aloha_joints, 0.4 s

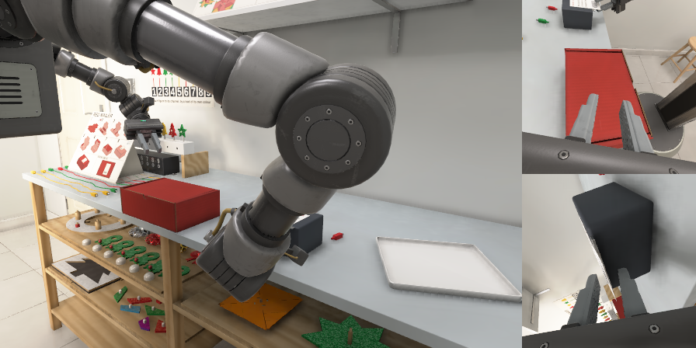R joints 36 67 -114 113 63 -10 -33, 444 -358 876, 92 32 -23, -26 3 -97, 25. L joints 92 30 -121 75 -24 57 -134, 559 124 985, -33 -76 -57, -92 40 0, 28. Torso joints 787. Base. Camera -158 -708 1149, 83 51 -22, 53 -85 1
[1.611, 0.515, -2.119, 1.302, -0.417, 0.994, -2.334, 0.25, 0.622, 1.167, -1.988, 1.966, 1.103, -0.177, -0.571, 0.22, 0.787, 0.000, 0.000, 0.000]

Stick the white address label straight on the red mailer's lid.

[1.609, 0.511, -2.119, 1.294, -0.417, 0.998, -2.334, 0.25, 0.624, 1.165, -1.988, 1.960, 1.100, -0.177, -0.565, 0.00, 0.787, 0.000, 0.000, 0.000]
